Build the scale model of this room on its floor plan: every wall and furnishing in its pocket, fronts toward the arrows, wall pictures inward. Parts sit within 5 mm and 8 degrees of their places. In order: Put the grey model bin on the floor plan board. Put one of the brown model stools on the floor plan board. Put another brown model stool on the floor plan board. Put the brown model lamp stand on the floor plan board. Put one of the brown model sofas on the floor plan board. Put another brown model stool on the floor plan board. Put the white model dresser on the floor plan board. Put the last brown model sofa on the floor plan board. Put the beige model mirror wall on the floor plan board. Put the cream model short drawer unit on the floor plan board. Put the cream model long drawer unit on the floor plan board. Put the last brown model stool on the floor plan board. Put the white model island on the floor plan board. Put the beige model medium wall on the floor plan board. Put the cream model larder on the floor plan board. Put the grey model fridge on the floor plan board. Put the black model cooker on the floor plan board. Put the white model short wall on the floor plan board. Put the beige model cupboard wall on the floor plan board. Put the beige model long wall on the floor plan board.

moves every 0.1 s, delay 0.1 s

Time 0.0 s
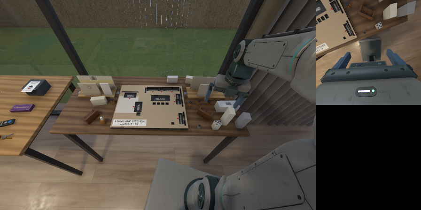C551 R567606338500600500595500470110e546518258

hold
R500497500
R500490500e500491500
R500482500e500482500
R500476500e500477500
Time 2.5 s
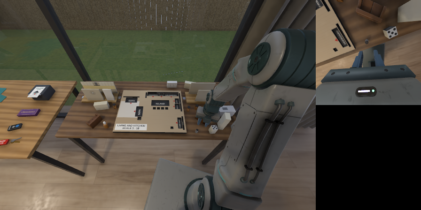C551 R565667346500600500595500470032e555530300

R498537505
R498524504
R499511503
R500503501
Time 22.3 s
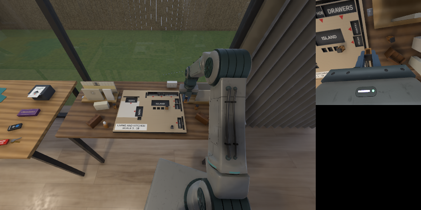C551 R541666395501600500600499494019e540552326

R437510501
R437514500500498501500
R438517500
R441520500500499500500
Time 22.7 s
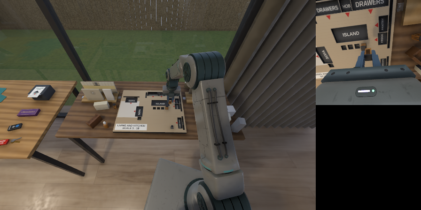C551 R515670395501600500600499497019e526557329

R447521500500499500500
R461520500
R476517500
R489510500
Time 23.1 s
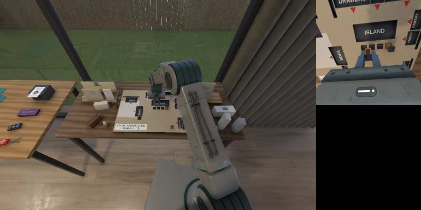C551 R496678395501600500600499498019e517564330

R496503500500499500500
hold
hold
hold
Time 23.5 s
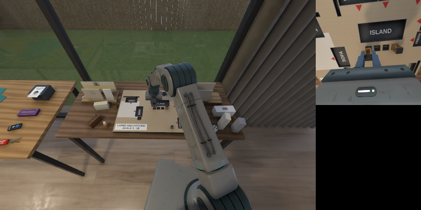C551 R493681395501600500600499499019e515566331

hold
R501505500
R501510500
R501513500
R500510500
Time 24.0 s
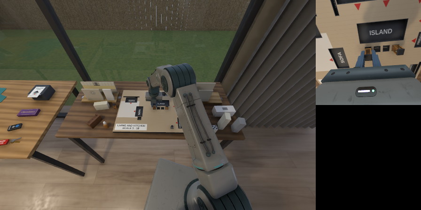C551 R493684395501600500600499499019e515568332

R500508500
R500507500
hold
hold
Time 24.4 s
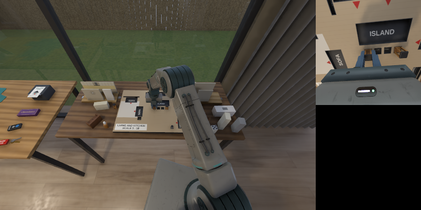C551 R493687396501600500600499499019e515570333

hold
R501500499500500500511
hold
hold
hold
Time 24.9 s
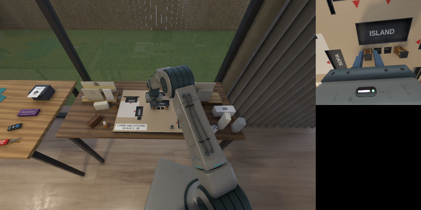C551 R493687395501600500600499499030e515570333

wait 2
R500490500
R499480500
R498471499
R495470498
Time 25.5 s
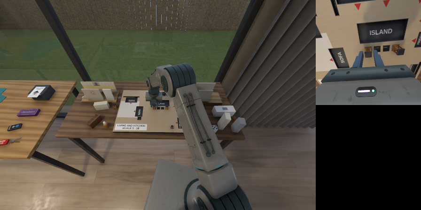C551 R493680395501600500600499499030e515566331

R484473493499498500500
R471479487500496500500
R457484481500495500500
R448489476500494500503
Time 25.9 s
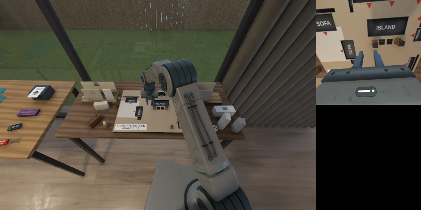C551 R482670390501600500600499503030e511560325

R444494474500493500500
R443497474500493500503
R443500475500493500500
R443503475500493500503
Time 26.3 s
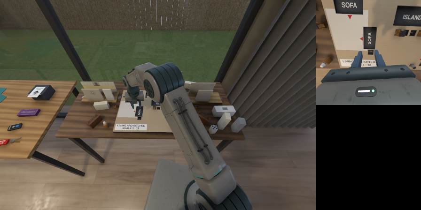C551 R458668380501600500599499513036e499561320

R443505475500493500500
R443505474500493500500
R443506474500493501500
R443507475500493501500
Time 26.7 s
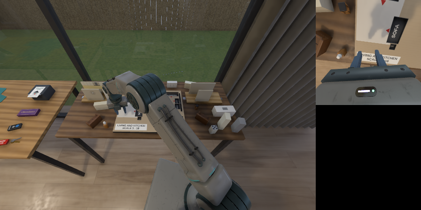C551 R433671369501600500597499523039e487569315

R446507476500493500500
R452507478500494500500
R465505484500496501500
R478504491500497501500
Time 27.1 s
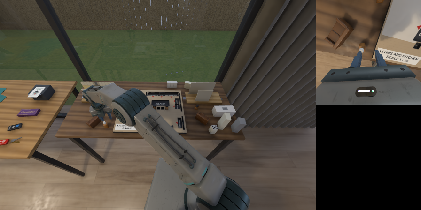C551 R414674360501600500595499531039e477579311

R490502496
hold
hold
hold
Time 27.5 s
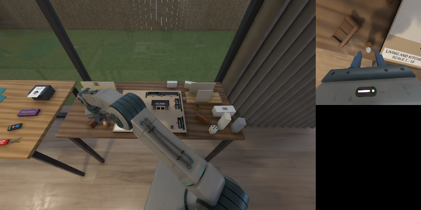C551 R411674359500600500594499533039e475581310

hold
R500508500500501500500
R500517500
R500525500
